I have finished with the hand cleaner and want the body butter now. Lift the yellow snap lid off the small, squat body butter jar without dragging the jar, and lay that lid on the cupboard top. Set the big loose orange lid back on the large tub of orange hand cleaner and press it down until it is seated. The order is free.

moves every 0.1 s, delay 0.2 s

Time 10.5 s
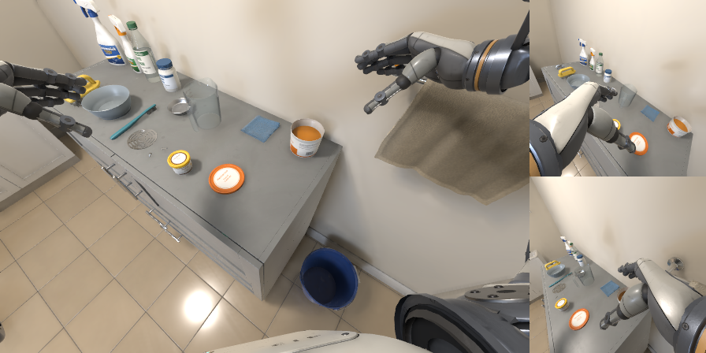C555 R547555338427566518509484598096t515488623i521606624m504606625r487607622l472604602e602577263 L428555322566565539544509410096t515512623i521394624m504394625r487393622l472396602e401585247

hold
R500502500 L500502500
R500508500e500508500 L500508500e500508500
R500515500e500516500 L500515500e500516501
R500522500e500521500 L500522500e500521500
R500526500e499525498 L500526500e501525497
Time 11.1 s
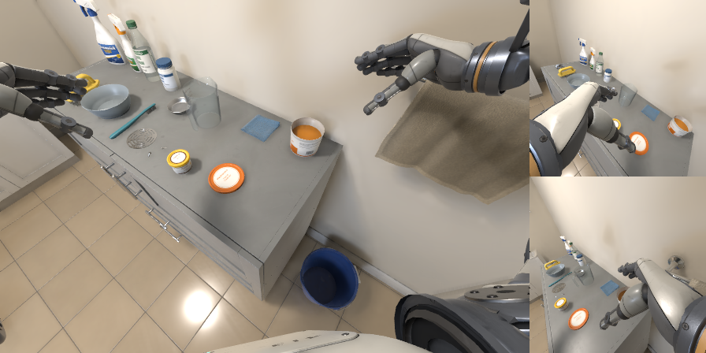C555 R547555338427566518509484598096t515488623i521606624m504606625r487607622l472604602e602576263 L428555322566565539544509410096t515512623i521394624m504394625r487393622l472396602e402584247

R500525500e499524499 L500525500e501524498
R500522500e499522500 L500522500e501522500
R500519500e500520500 L500519500e500520501
R500520500e500520500 L500520500e500520500
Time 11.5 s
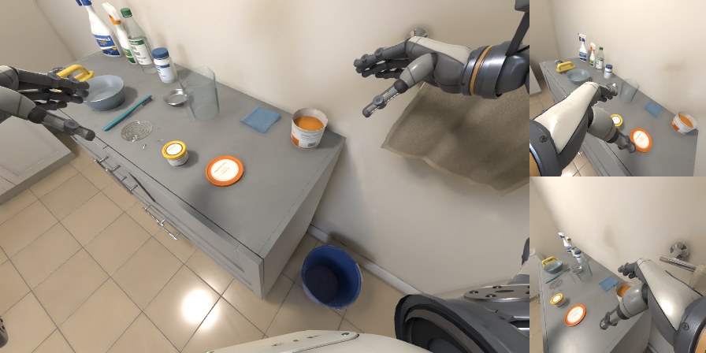C555 R547557338427566518509484598096t515488623i521606624m504606625r487607622l472604602e602579263 L428556322566565539544509410096t515512623i521394624m504394625r487393622l472396602e402587246

R500520500e500520500 L500520500e499519500
R500520500e500520500 L500520500e500520500
R500519500e501519500 L500519500e500519501
R500514500e502515502 L500514500e498516503
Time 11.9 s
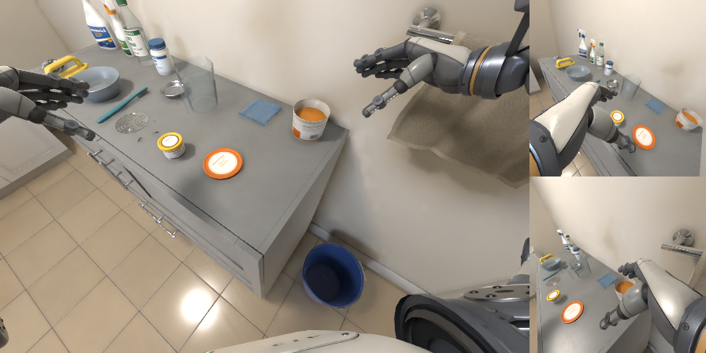C555 R547557338427566518509484598096t515488623i521606624m504606625r487607622l472604602e602579263 L428556322566565539544509410096t515512623i521394624m504394625r487393622l472396602e402587246

R500507500e502508503 L500507500e497509503
hold
hold
L500501500
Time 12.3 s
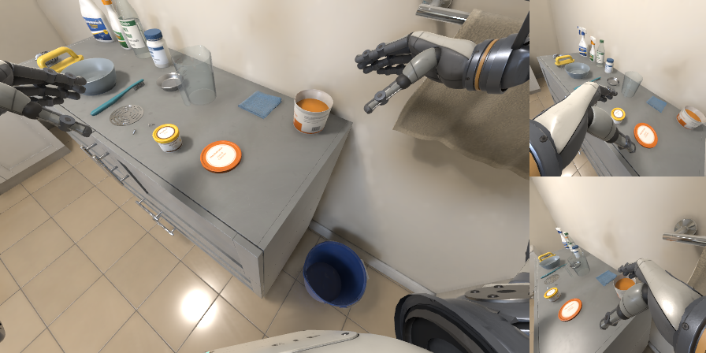C555 R547554338427566518509484598096t515488623i521606624m504606625r487607622l472604602e602577264 L428554322566565539544509411096t515512623i521394624m504394625r487393622l472396602e401585247

hold
hold
Rt500498500i500503499m500501500
Rt500492496i500510495m500506497r500503499l500501499
Rt500484491i500520488m500514491r500511494l499506496
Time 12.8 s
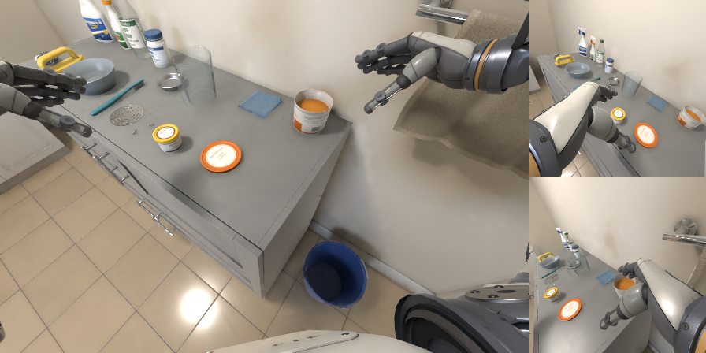C555 R547555338427566518509484598096t515486622i521607624m504607625r487607622l472604602e602577264 L428555322566565539544509410096t515512623i521394624m504394625r487393622l472396602e401585247

Rt501481487i500519487m500516489r500514491l499512491
Rt500484488i500516487m500516488r500519485l499515487
Rt499491492i500508491m500512491l498514486
Rt497496496i500504495m500507494r500509492
